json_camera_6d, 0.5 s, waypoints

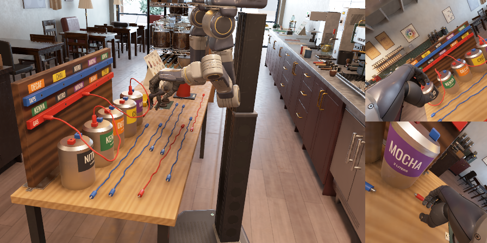R -185 -88 1986, -12 91 39, -97 -18 14, 21, tips 15 29 125, 21 65 125, 4 65 125, -12 65 121, -28 68 109. L -79 -108 1155, -44 70 57, 80 59 -10, 26, tips 15 -26 124, 21 -68 125, 4 -67 125, -13 -68 121, -27 -69 109. Base. Camera 734, 4 -93 -37
{"right": {"position": [-0.185, -0.088, 1.986], "rotation": [-0.196, 0.363, -0.911, -0.974, -0.182, 0.137], "gripper": 0.021, "thumb": [0.015, 0.029, 0.125], "index": [0.021, 0.065, 0.125], "middle": [0.004, 0.065, 0.125], "ring": [-0.012, 0.065, 0.121], "little": [-0.028, 0.068, 0.109]}, "left": {"position": [-0.079, -0.108, 1.155], "rotation": [0.406, -0.406, 0.819, 0.799, 0.593, -0.102], "gripper": 0.026, "thumb": [0.015, -0.026, 0.124], "index": [0.021, -0.068, 0.125], "middle": [0.004, -0.067, 0.125], "ring": [-0.013, -0.068, 0.121], "little": [-0.027, -0.069, 0.109]}, "base": [0.000, 0.000, 0.000]}

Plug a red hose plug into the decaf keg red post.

{"right": {"position": [-0.249, -0.085, 1.996], "rotation": [-0.169, 0.280, -0.945, -0.978, -0.169, 0.125], "gripper": 0.021, "thumb": [0.015, 0.029, 0.125], "index": [0.021, 0.065, 0.126], "middle": [0.004, 0.065, 0.125], "ring": [-0.012, 0.066, 0.121], "little": [-0.028, 0.068, 0.109]}, "left": {"position": [-0.080, -0.107, 1.155], "rotation": [0.406, -0.407, 0.818, 0.799, 0.593, -0.102], "gripper": 0.026, "thumb": [0.015, -0.026, 0.124], "index": [0.021, -0.067, 0.126], "middle": [0.004, -0.067, 0.125], "ring": [-0.013, -0.068, 0.121], "little": [-0.028, -0.069, 0.109]}, "base": [0.000, 0.000, 0.000]}
